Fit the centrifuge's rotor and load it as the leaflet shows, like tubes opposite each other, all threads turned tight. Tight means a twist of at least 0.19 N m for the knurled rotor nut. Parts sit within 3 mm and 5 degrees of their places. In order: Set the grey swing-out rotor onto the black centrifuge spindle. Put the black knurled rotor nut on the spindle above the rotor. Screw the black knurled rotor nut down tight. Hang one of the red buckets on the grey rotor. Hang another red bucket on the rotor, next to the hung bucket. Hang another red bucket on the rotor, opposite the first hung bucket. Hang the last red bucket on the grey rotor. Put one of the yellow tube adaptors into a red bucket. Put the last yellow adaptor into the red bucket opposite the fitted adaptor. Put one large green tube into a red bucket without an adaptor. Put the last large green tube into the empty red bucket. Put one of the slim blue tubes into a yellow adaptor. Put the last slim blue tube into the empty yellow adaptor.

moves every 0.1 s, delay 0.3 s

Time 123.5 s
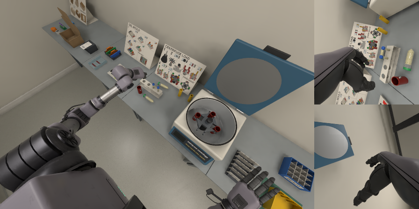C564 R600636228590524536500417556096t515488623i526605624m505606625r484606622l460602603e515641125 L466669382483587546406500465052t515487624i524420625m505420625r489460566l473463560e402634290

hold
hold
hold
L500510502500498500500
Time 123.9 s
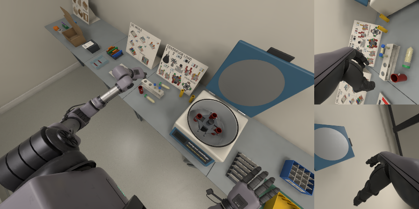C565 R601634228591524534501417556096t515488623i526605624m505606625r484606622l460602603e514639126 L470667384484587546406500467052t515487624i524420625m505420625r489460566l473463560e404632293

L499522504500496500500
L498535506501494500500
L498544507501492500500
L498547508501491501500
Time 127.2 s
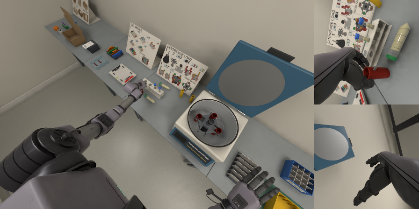C565 R601634228591524534501417556096t515488623i526605624m505606625r484606622l460602603e514639126 L467711392473587542415499448045t515482625i523423625m505422625r489460565l473462559e432644289

Lm500505500
Lt500496500i500505500m500505500
Lt500496500i500505500m500505500
Lt500496500i500505500m500505500
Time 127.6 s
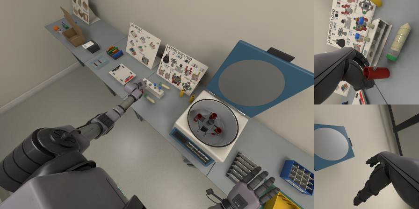C565 R601634228591524534501417556096t515488623i526605624m505606625r484606622l460602603e514639126 L467711392473587542415499447039t515480624i523426625m505426625r489460566l473462560e432644288

Lt500501500i500501500m500505500
Lt501485497i499507499m500506498r500500498l500500499
Lt503469491i499514496m500512495r500500497l500500497
Lt504458483i498520494m500517492r500500497
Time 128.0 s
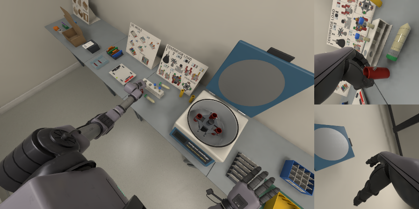C565 R601634228591524534501417556096t515488623i526605624m505606625r484606622l460602603e514639126 L467711392473587542415499447034t515480625i523430626m505430626r489460566l473462560e432644288

Lm500518492r500500497l500500497
Lt505460483i498522493m500520491r500500497l500500498
Lm500521491r500500497l500500498
Lr500500497l500500498
hold
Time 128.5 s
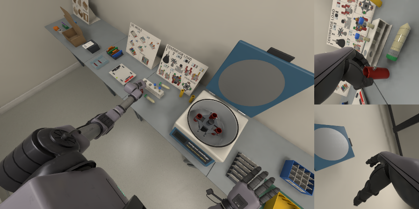C565 R601634228591524534501417556096t515488623i526605624m505606625r484606622l460602603e514639126 L467711392473587542415499447031t514476624i522430626m505431625r489460563l473462557e432644289

L500499500r500499497l500499498
L500491500
L502481499500501500500
L509470496501505500500r500499498l500499498
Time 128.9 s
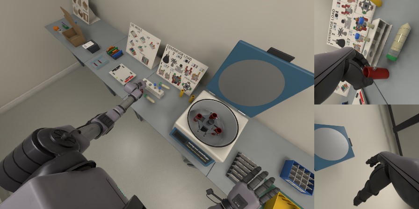C565 R601634228591524534501417556096t515488623i526605624m505606625r484606622l460602603e514639126 L467711392473587542415499447030t514476624i522431626m505431625r489459559l473462554e432644288

L517464491500510500500
L524461487500515500500
L528460485500518500500
L530460484499519500500
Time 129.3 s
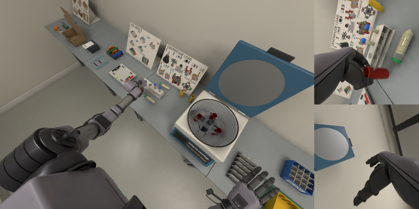C565 R601634228591524534501417556096t515488623i526605624m505606625r484606622l460602603e514639126 L470700390476586544411499454030t514476624i522431626m505431625r488458556l472461551e426643287

L530460484499519500500
L531459484500519499500
L531460484500519499500
L531459484499520500500
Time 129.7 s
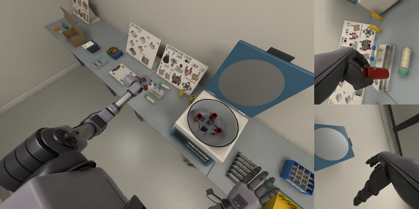C565 R601634228591524534501417556096t515488623i526605624m505606625r484606622l460602603e514639126 L483683383489586549402499479030t514476624i522431626m505431625r488458556l472461551e422642288

L531460485499519500500
L531459485499519499500
L530461485499519499500
L524468488500516500500
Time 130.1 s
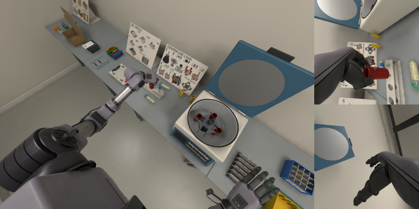C565 R601634228591524534501417556096t515488623i526605624m505606625r484606622l460602603e514639126 L495668377501586551400499503030t514476624i522431626m505431625r488458556l472461551e423641291

L518477491500511500500
L510488495
L503496499499502499500
hold
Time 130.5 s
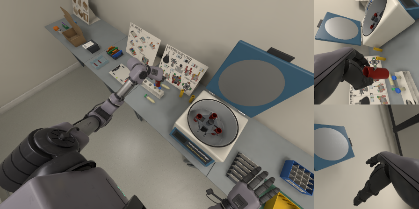C565 R601634228591524534501417556096t515488623i526605624m505606625r484606622l460602603e514639126 L507652371514586549404499529030t514476624i522431626m505431625r488458556l472461551e431638298

Lt507460483r500499500l500499500
hold
B499503495
B497508487
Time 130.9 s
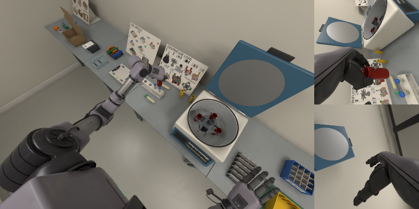C565 R601634228591524534501417556096t515488623i526605624m505606625r484606622l460602603e514639126 L508651370516586548405500531030t515476624i522431626m505431625r488457556l472461551e432637299

B495515477
B494521468
B492527458
B491531450
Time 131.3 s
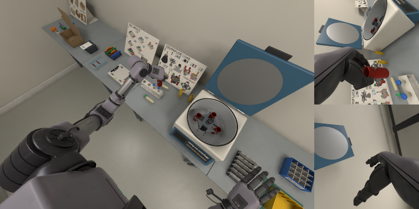C565 R600634226591524533502417556096t515488623i526605624m505606625r484606622l460602603e511639126 L509651370516586548405500532030t516476624i522430626m505431625r488457556l472460551e432637300

B490537442
B489540438
Lt504460483 B488545431
B487548425
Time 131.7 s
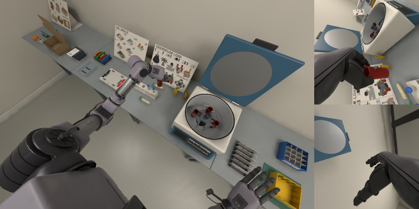C564 R596632228592524532503417556096t515488623i526605624m505606625r484606622l460602603e506637129 L507650373517586547406500534030t516476624i522430626m505431625r488457556l472460551e429635304

B487549423
B486552419
B486553417
B487553418
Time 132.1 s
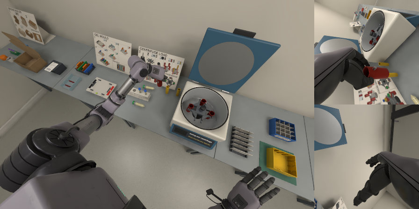C565 R593631224592524530504417556096t515488623i526605624m505606625r484606622l460602603e501636127 L508648372518586547407500536030t516476624i522430626m505431625r488457556l472460551e428634304

B487553418
B487551421
L500499500500500500500 B487548425
B488545429
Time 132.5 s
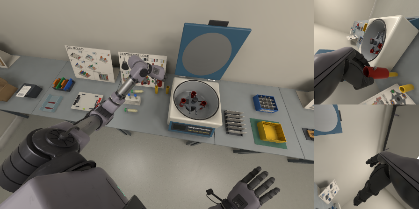C564 R595636228592524530504417556096t515488623i526605624m505606625r484606622l460602603e503641131 L510653376518586547407500536030t516476624i522430626m505431625r488457556l472460551e430639308

B489542434
B489539440
B490534448
B492528455
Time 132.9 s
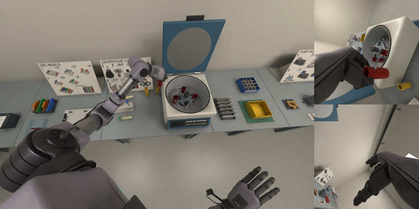C564 R595632228592524530503417556096t515488623i526605624m505606625r484606622l460602603e504638130 L509650375517587547406500535030t516476624i522430626m505431625r488457556l472460551e430636307

Lt503460483 B493523464
B495518472
B496512481
B498505491
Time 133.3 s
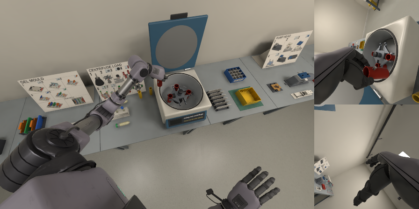C564 R595634228591524533502417556096t515488623i526605624m505606625r484606622l460602603e509640127 L504652372516587548405500532030t516476624i522430626m505431625r488457556l472460551e427638300

hold
hold
hold
hold
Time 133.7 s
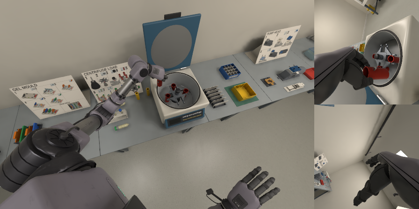C564 R599634224590524535501417556096t515488623i526605624m505606625r484606622l460602603e513639122 L505651366515587548405500530030t514476624i522431626m505431625r488457556l472460551e430638294

hold
L507503496500504500500
L515506492500509500500
L522509489500514500500t506460484
L527511487500516500500
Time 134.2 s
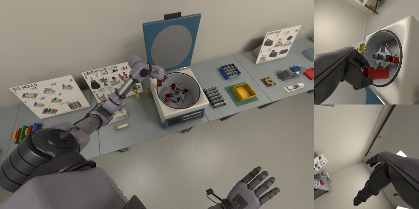C564 R599634224590524535501417556096t515488623i526605624m505606625r484606622l460602603e513639122 L505651366515586548405500530030t514476624i522431626m505431625r488457556l472460551e430638294

L528512486500517500500
L529513485500518500500
L528512486500518500500
L529512486500517500500
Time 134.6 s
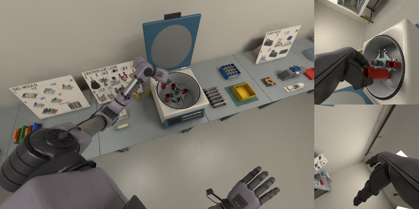C564 R599634224591524535501417556096t515488623i526605624m505606625r484606622l460602603e513640123 L516656361525586544413500549030t514476624i522431626m505431625r488457556l472460551e442639293

L529512485499517500500
L529513485499518500500
L528512486500517500500
L529512486500517500500
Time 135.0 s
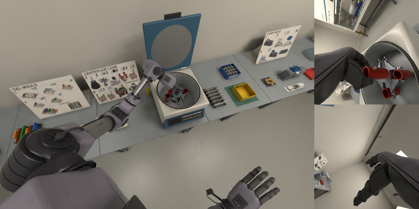C564 R599634224591524535501417556096t515488623i526605624m505606625r484606622l460602603e513640123 L529662355535586536429500571030t514476624i522431626m505431625r488457556l472460551e455638292

L528511487500517500500
L524511489500515500500
L516514493500510500500
L507516496500504500500
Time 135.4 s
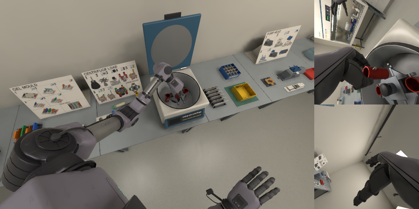C564 R599634224591524535501417556096t515488623i526605624m505606625r484606622l460602603e513639123 L541667348543587525450500586030t514476624i522431626m505431625r488457556l472460551e469633293

L502510498t506460483
hold
hold
L499500501
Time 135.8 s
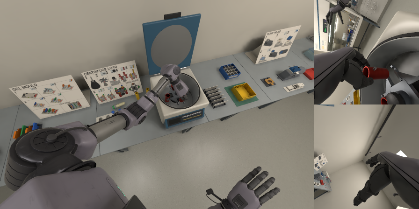C564 R599634224591524535501417556096t515488623i526605624m505606625r484606622l460602603e513639122 L547673345546587519461500592030t514476624i522431626m505431625r488457556l472460551e474630293

hold
hold
hold
L500501500500500501500
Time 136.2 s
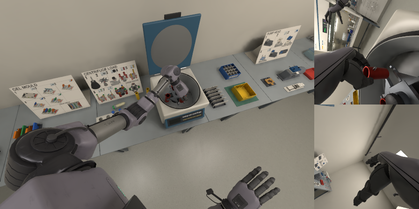C564 R599634224590524535501417556096t515488623i526605624m505606625r484606622l460602603e513639122 L547674345546587520461500592030t515476624i522431626m505431625r488457556l472460551e474630293

L501503500499499502500
L501504500499499502500
L501504500499499502500
L501504500500499502500
L501504500
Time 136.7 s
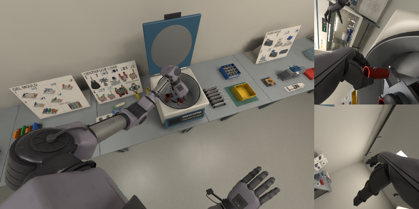C564 R599634224590524535501417556096t515488623i526605624m505606625r484606622l460602603e513639122 L547675345544588519460500592030t515476624i522431626m505431625r488457556l472460551e475629293

L500505500
L500506500
L500505500
hold
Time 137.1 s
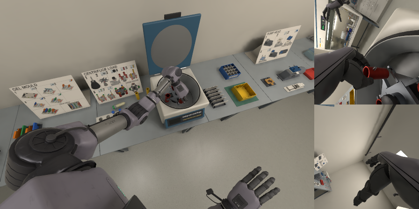C564 R599634224591524535501417556096t515488623i526605624m505606625r484606622l460602603e513639122 L548677345542588519459499591030t515476624i522431626m505431625r488457556l472460551e476629293

hold
L499505500
L499512500499499500500
L499518500
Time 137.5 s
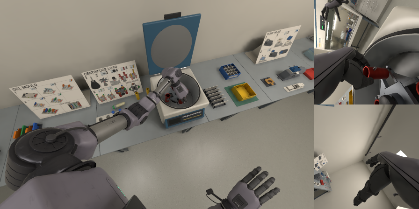C564 R599634224590524535501417556096t515488623i526605624m505606625r484606622l460602603e513639122 L548678345542588519459499591030t515476624i522431626m505431625r488457556l472460551e476629293

L500520500500500500500
L500522500
L500522500
L499519500
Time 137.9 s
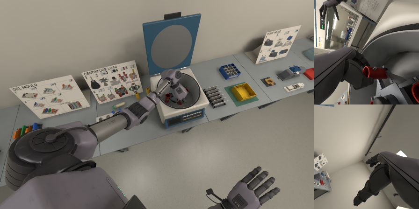C564 R599634224590524535501417556096t515488623i526605624m505606625r484606622l460602603e513639122 L547684345542589519459500591030t515476624i522431626m505431625r488457556l472460551e476629294

L500515500
L500512500
L500509500
hold
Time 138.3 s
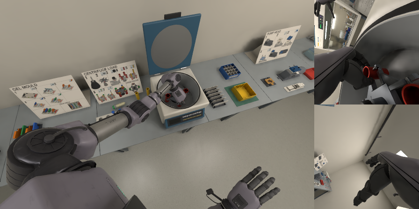C564 R599634224590524535501417556096t515488623i526605624m505606625r484606622l460602603e513639122 L547693345542589519459500591030t515476624i522431626m505431625r488457556l472460551e478626295

hold
hold
L498500500
L497501500
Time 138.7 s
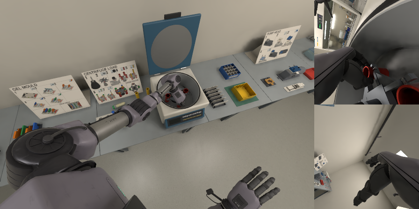C564 R599634224590524535501417556096t515488623i526605624m505606625r484606622l460602603e513639122 L547696345542589519459500591030t515476624i522431626m505431625r488457556l472460551e480624296

L497501500
hold
hold
hold
L500500501
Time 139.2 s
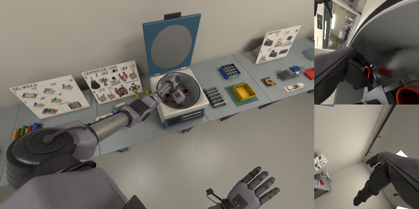C564 R599634224590524535500417556096t515488623i526605624m505606625r484606622l460602603e513639122 L547696345542589519459500591030t514476624i522431626m505431625r488457556l472460551e479625296

L501500501t508460483
hold
hold
hold
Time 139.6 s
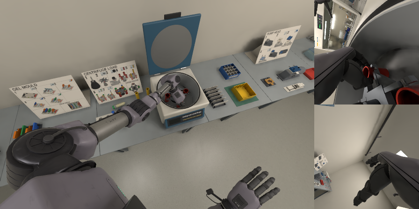C564 R599634224590524535501417556096t515488623i526605624m505606625r484606622l460602603e513639122 L547696345542589519459500591030t514476624i522431626m505431625r488457556l472460551e479625296

Lt503478494i499511497m500511496
Lt499500500i500501500m500501500
Lt500501500i500499500m500499500
hold
Lt501500500i500499500
Lm500499500
Lt501504500i500496500m500496500
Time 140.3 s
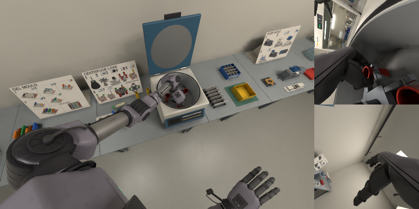C564 R599634224590524535501417556096t515488623i526605624m505606625r484606622l460602603e513639122 L547696345542589519459500591035t514479625i523429626m505429626r488457556l472460551e479625296

Lt501506499i501492499m500492499r500502504l500501504
Lt500504499i501494499m500494499r500501505
Lt500501500i500499500m500499500r500501505l500501504
Lr500501506l500501504
Lt500499500i500502500m500502500l500501504
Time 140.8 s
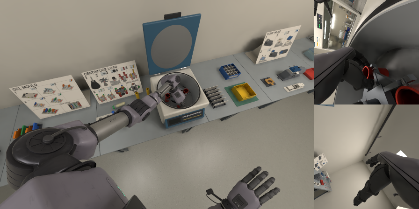C564 R599634224590524535501417556096t515488623i526605624m505606625r484606622l460602603e513639122 L547696345542589519459500591045t515483624i523423625m505423625r488458558l472461553e479625296

Lt500499500r500501504l500501503
Li500501500
hold
L500496500t500501500i500499500m500499500
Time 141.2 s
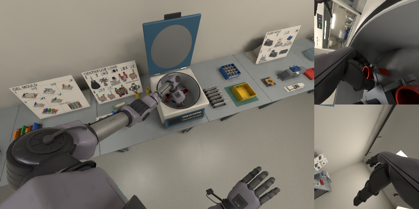C564 R599634224590524535501417556096t515488623i526605624m505606625r484606622l460602603e513639122 L547696345542589519459500591044t515483624i523424625m505424625r489459565l473462559e479625296

L500487500
L495479502500497501500t500499500i500501500m500501500
L487474504500492501500t500499500i500501500m500501500
L477475506500487501500
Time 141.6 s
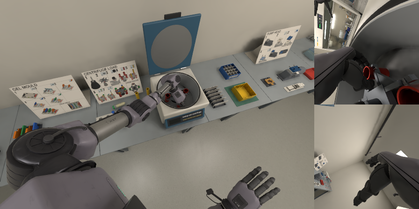C564 R599634224590524535501417556096t515488623i526605624m505606625r484606622l460602603e513639122 L547695345542589519459500591044t515483624i523424625m505423625r489460566l473462559e479625296

L469480507500484501500
L466483508499482501500
L466484509499481500500
L465484510499480500500
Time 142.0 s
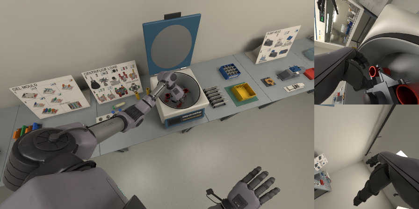C564 R599634224590524535501417556096t515488623i526605624m505606625r484606622l460602603e513639122 L538683347537589526444499583043t515482624i523424625m505424625r489460566l473462559e466636290

L465485509499480500500
L467486509499481501500
L467486509499482501500
L467488509499482500500
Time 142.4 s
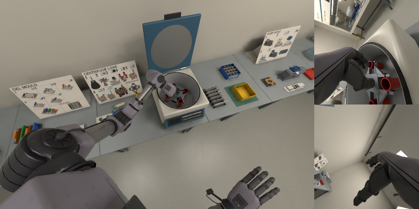C564 R599634224590524535501417556096t515488623i526605624m505606625r484606622l460602603e513639122 L523677352528590534423500563043t515482624i523424625m505424625r489460566l473462559e449642287

L466491509499481500500
L466495510499481500500
L467498510499481500500
L467500509499481501500
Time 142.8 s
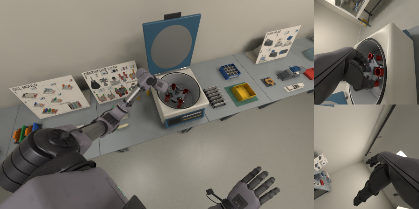C564 R599634224590524535500417556096t515488623i526605624m505606625r484606622l460602603e513639122 L508671356516591539408500539043t515482624i523424625m505424625r489460566l473462559e433643286

L466502509499481501500
L467505510499482500500
L466510510499481500500
L467515509500481500500
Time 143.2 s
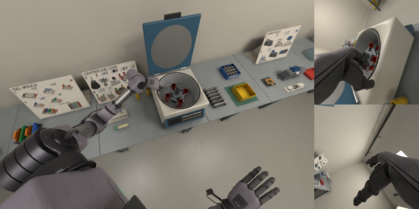C564 R599634224590524535500417556096t515488623i526605624m505606625r484606622l460602603e513639122 L493671360504591540401499512043t515482624i523424625m505424625r489460566l473462559e418641284

L467519509500481500500
L467522510499481500500
L467526511499481500500
L468527510499482500500
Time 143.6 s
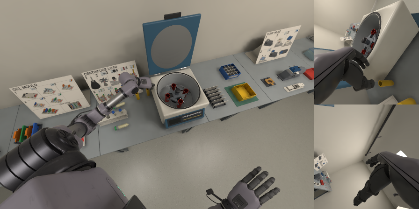C564 R599634224590524535500417556096t515488623i526605624m505606625r484606622l460602603e513639122 L480676363495592539401500487043t515482624i523424625m505424625r489460566l473462559e409639282

L468527509499482500500
L473522508500485500500
L480517506500489500500
L488511503500493500500
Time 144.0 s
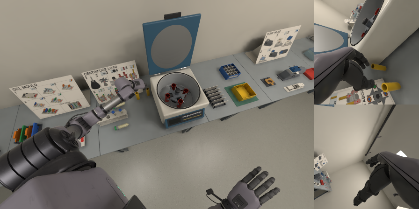C564 R599634224590524535501417556096t515488623i526605624m505606625r484606622l460602603e513639122 L464688368484593533410500457043t515482624i523424625m505424625r489460566l473462559e402638278

L495505501
L499501500
hold
hold
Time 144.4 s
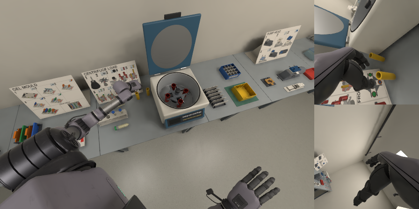C564 R599634224590524535501417556096t515488623i526605624m505606625r484606622l460602603e513639122 L458693370481593531415500447043t515482624i523424625m505424625r489460566l473462559e402638276

hold
L500509501
L499518502500499500500
L499525502501498500500
L499528502t500499500i500501500m500501500
L500526502t500498500
